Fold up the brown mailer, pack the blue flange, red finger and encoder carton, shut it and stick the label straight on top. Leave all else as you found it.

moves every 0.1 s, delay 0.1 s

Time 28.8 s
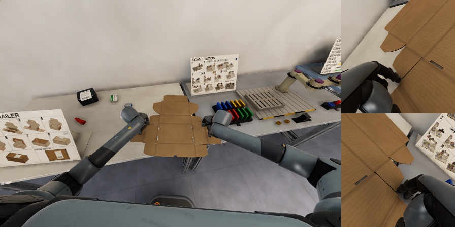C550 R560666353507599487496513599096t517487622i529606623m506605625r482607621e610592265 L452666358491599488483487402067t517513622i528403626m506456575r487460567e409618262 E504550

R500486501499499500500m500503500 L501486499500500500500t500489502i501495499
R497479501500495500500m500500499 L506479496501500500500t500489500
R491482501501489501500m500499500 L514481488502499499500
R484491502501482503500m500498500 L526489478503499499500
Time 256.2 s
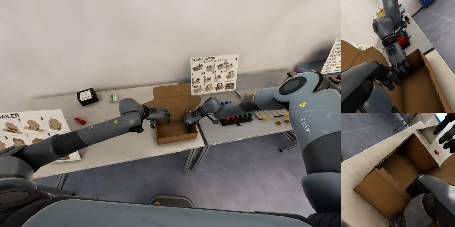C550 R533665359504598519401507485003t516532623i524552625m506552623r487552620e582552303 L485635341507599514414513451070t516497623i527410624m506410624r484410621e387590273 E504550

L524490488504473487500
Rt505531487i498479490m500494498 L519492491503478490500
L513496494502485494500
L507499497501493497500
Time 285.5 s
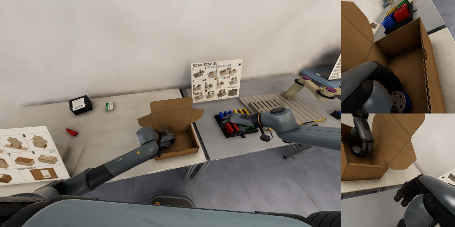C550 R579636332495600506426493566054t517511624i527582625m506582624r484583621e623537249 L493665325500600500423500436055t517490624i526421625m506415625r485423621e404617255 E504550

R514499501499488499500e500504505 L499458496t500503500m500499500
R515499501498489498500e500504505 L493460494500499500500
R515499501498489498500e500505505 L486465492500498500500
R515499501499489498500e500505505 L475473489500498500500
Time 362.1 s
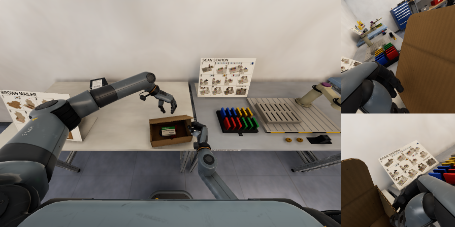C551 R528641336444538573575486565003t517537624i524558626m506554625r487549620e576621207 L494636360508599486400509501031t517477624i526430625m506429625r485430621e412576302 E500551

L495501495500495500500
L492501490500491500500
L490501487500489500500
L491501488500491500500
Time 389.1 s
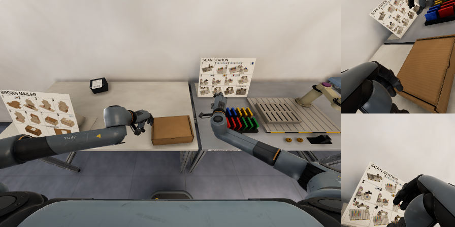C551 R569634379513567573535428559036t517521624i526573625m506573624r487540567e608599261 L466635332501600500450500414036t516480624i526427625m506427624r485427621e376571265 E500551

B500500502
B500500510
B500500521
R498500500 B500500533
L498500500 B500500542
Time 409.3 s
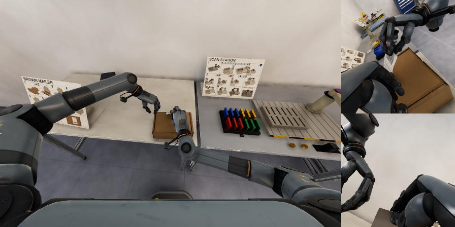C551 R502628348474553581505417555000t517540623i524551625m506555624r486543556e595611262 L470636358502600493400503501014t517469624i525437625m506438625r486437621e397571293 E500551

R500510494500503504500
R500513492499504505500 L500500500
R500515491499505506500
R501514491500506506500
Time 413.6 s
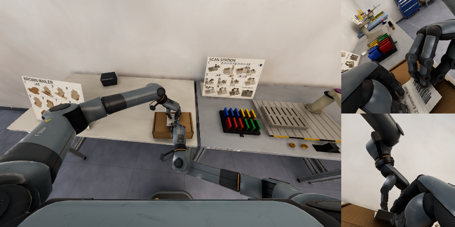C551 R503646340479551584522419555000t516537623i524551624m506556624r486543556e586619255 L502648357502600494400502501014t517469624i525437625m506438625r486437621e416580303 E500551

Rt501494500i501508500m500506500r500499502
Rt501490500i501513500m500508500r500499505 Lt499498500m500499500
Rt501489500i501510500r500499505
Rt501491499r500499505 Lt500497500i500502500m500501500
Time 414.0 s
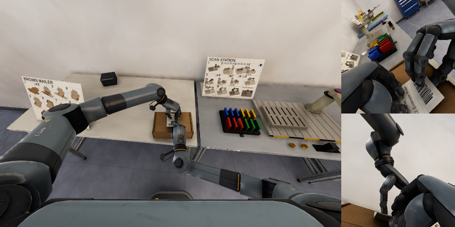C551 R503646340479551584522419555017t516529623i525561624m506563624r487542560e586619255 L502648357502600494400502501015t517469623i525437625m506438624r486437621e416580303 E500551

Rt502494500r500499505 Lt500494499i500504499
R499499499r500499504
R499499498r500499503 Lt500495499
R499499498t502497501 Lt500497499i500499500
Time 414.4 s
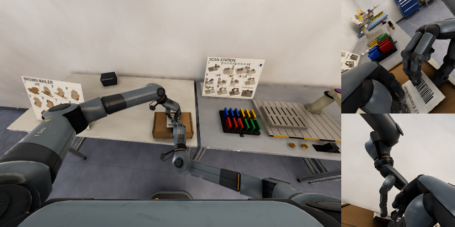C551 R503646340479551584522419554024t516525623i525564624m506565624r487541565e587619255 L502648357502600494400502501011t517468623i525441624m506439624r486437621e416580303 E500551

R499499497t502498501 Lt500498499m500499500
R499497495 Lt500499500
R499495493t502500500 Lt500499500i500499500
R500492490t502501500 Lt499499500
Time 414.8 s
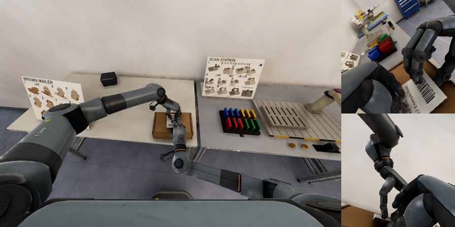C551 R503645339479551584522419555025t517523624i525564624m506565624r487540566e587619254 L502649357502600494400502501010t518466623i525440624m506440624r486437621e416580302 E500551

R501490486t502502500
R508489481t502503500e512495491 Lt499500500i500501500m500499501
R516489477t502505499e520491488 Lt499500500
R526490474t501506499e526486484
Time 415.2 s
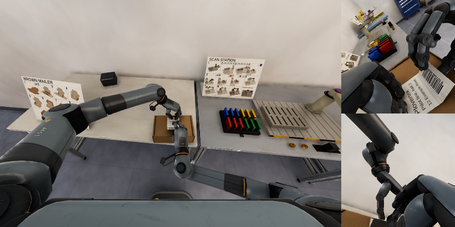C551 R506641333479551583522419555026t518522624i525564624m506565624r487540566e590618251 L502649356503600494400503501007t519463622i525440624m506440623r486437621e416580302 E500551

R532492474500501500500t499505499e529482481 Lt498506502i500498501m500497502
R526495480t498503500e523483485 Lt498507502
R517498487 Lt498508502m500496502
R508499495 Lt498508502
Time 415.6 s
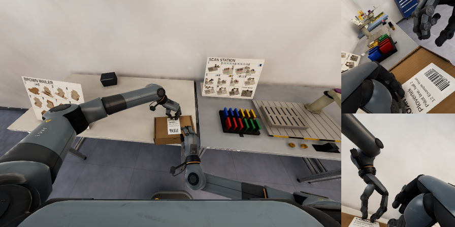C551 R516638323479551583522419555020t517528623i525564624m506565624r487540566e601612244 L502649357503600494400503501009t518465623i525438625m506440624r486437621e416580303 E500551

Lt497508502m500496502
R500500501 Lt497509502m500496502
Lt497509502m500496502
Lt497509502
Lt497509502m500496502
R500501502 Lt497509501m500496501
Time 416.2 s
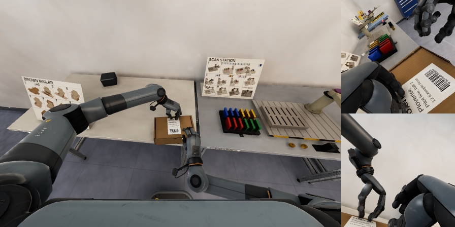C551 R518638322479551584522419555020t517529624i525564624m506565624r487540566e603610243 L502649357503600494400503501012t517467624i525438625m506439625r486437621e416580303 E500551

R499501503 Lm500496501
Lt498509501
hold
hold
L497500497
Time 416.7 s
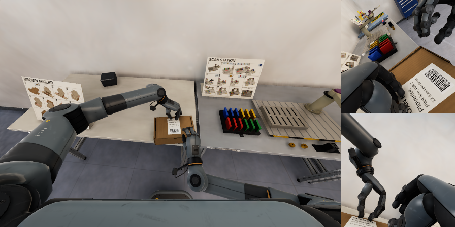C551 R518638322479551584522419555020t517529624i525564624m506565624r487540566e603610243 L502649357503600494400503501014t517468623i525438625m506437625r486437621e416580303 E500551

L497495491
L499493482m500499500
L499493474t501496500m500502499
L499497472t502493499m500503499
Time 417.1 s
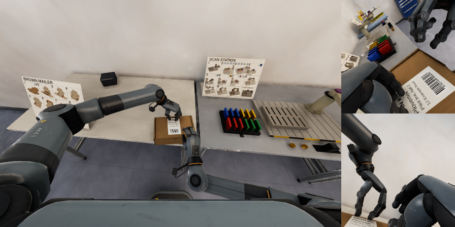C551 R518638322479551584522419555020t517529624i525564624m506565624r487540566e603610242 L502647352502600494400502501023t515476625i525438625m506435626r486437621e412579301 E500551

L500502475e487497494
L500508484
L500511493
L500510497
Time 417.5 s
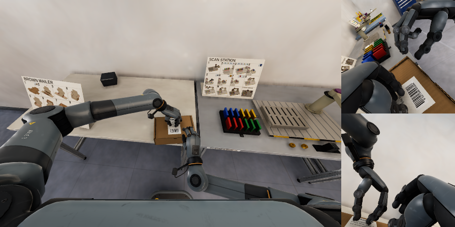C551 R518638322479551584522419555020t517529624i525564624m506565624r487540566e603610243 L502647343502600494400503501015t517469624i525438625m506437625r486437621e407578298 E500551

L500507498
hold
hold
hold
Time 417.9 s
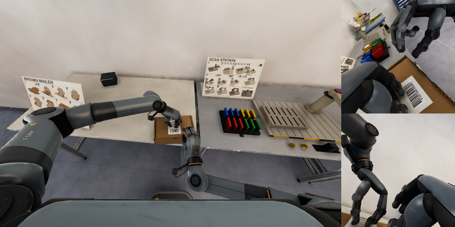C551 R518638322479551584522419555020t517529624i525564624m506565624r487540566e603610243 L502649342503600494400503501014t516469624i525438625m506438624r486437621e407579298 E500551

L500502499t501499500
L500498498499499500500
L503492493499497500500
L505488486500495500500
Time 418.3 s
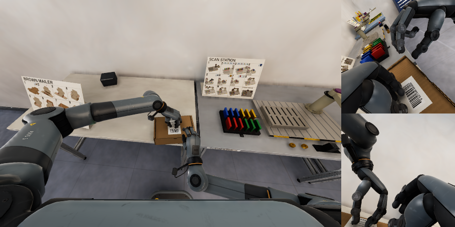C551 R518638322479551584522419555020t517529624i525564624m506565624r487540566e603610243 L502648341502600493400502501014t517468624i525438625m506438625r486437621e406579298 E500551

L506492480500495500500
L505499479500496500500
L503506486
L502510493
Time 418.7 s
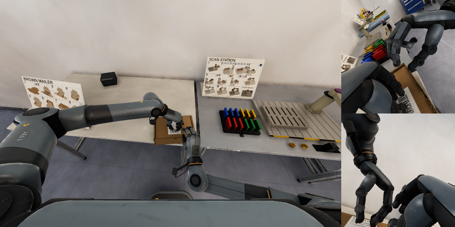C551 R518638322479551584522419555020t517529624i525564624m506565624r487540566e603610243 L504645334502600494400502494013t517468624i525438625m506438625r486437621e403578296 E500551

L501509497
L500506499
L500503500
hold
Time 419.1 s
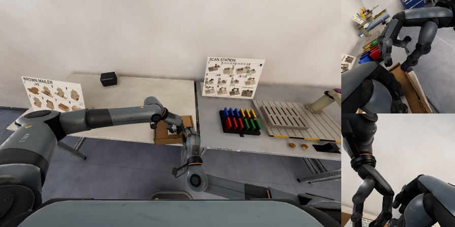C551 R518638322479551584522419555020t517529624i525564624m506565624r487540566e603610243 L504649332503600494400502494013t517468624i525438625m506438624r486437621e403579295 E500551

hold
hold
R505499500 L499502500
R511497499
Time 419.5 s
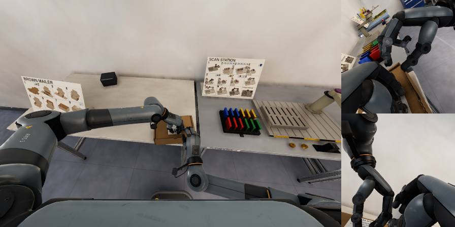C551 R518638322479551584522419555020t517529624i525564624m506565624r487540566e604610243 L505649332503600494400502494013t517468624i525438625m506438624r486437621e403580295 E500551

R516495498 L499503500
R519494498 L499504500t499501500
R513496499
R505499501 L499504500m500499501
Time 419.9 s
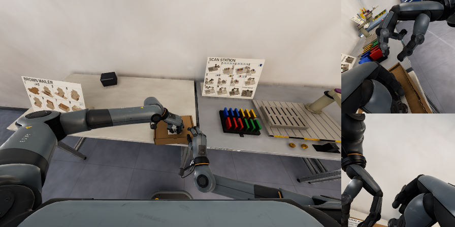C551 R525636321479551584522419555020t517529624i525564624m506565624r487540566e608605241 L505649332503600494400503494013t517468623i525438625m506438624r486437621e403580295 E500551

R501500501
R500500501
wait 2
R502498501t500494500i501506500m500506500 L499499500t499507500i501494499m500492501r500495500
R505496501t500488500i501512500m500512500 L499494500t499514500i501489500m500485501r499490500
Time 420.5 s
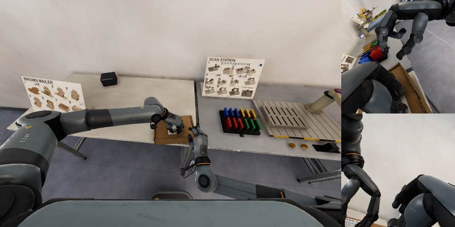C551 R525635321479551584522419555020t517529624i525564624m506565624r487540566e609604241 L505649332503600494400503494013t517468623i525438625m506438624r486437621e403580295 E500551

R508494501t500484500i502516500m500516500 L497485500t500517500i501484500m500484500r499490500
R510492500t500485500i501515500m500515500 L491478500t500517500i502483500m500483499r499487500
R512490500m500509500 L474479500t501516500i502483500m500484500r499486501e479481490
R512490500 L458483499m500489500r499486500e469477481
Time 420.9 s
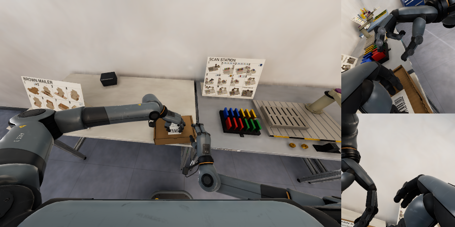C551 R528633321479551584522419555052t517513624i527581624m506581625r487540566e612601240 L502643332503600494400502494048t516486624i526422625m506420625r485425621e400577294 E500551

R511490501 L450484500t500506500m500495500r499490500
R511490501 L448486500
R512490501 L449486500
R512491501 L449486500
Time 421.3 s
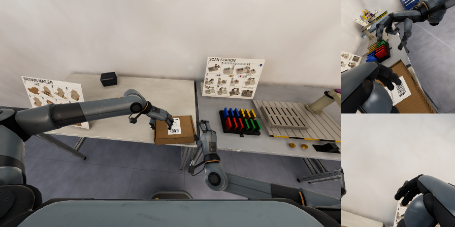C551 R534628322479551583522419555060t517509624i527585624m506585624r487540566e616595239 L483636332503600494400503494070t517497624i527411625m506410625r484411621e388568285 E500551

R512491501 L450486500
R511491500 L452486500499500500500
R509493500 L463489500
R506495501e502494499 L475494501e494487489
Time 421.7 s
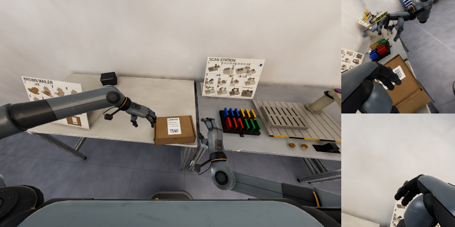C551 R539624322479551583522419555060t517508624i527585624m506585624r487540566e619588239 L461630332503600494400503493070t517497624i527411625m506410625r484410621e378559273 E500551

R503498501e502495503 L487497501
hold
hold
hold
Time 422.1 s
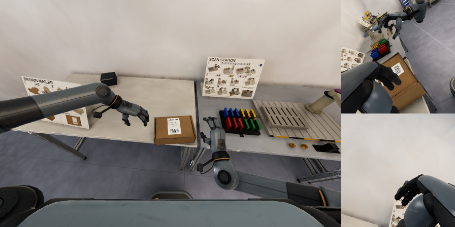C551 R540623322479551584522419555060t517508624i527585624m506585624r487540566e620586239 L454628332503600493400503493070t517497624i527411625m506410625r484410621e377556269 E500551

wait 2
R500500499
hold
R500499499
hold
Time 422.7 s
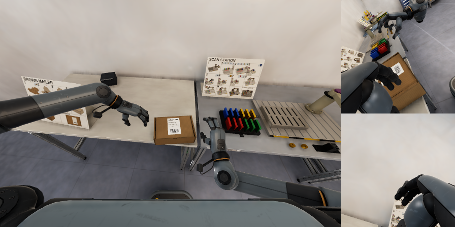C551 R540623322479551584522419555060t517508624i527585624m506585624r487540566e620586239 L454628332503600493400502493070t517497624i527411625m506410625r484410621e377556270 E500551

hold
hold
hold
hold
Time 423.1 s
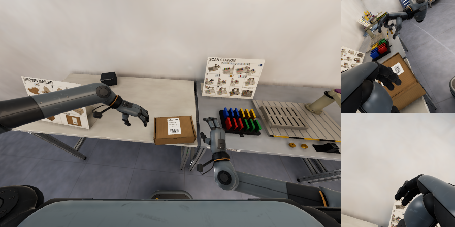C551 R540623322479551584522419555060t517508624i527585624m506585624r487540566e621586239 L454628332503600493400502493070t517497624i527411625m506410625r484410621e377556270 E500551

hold
hold
hold
hold
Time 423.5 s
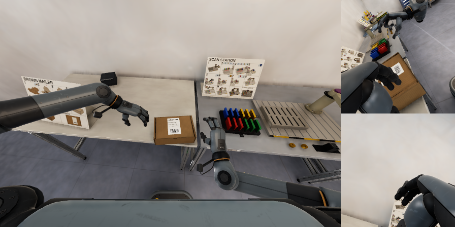C551 R540623322479551584522419555060t517508624i527585624m506585624r487540566e621586239 L454628332503600493400502493070t517497624i527411625m506410625r484410621e377556270 E500551

done
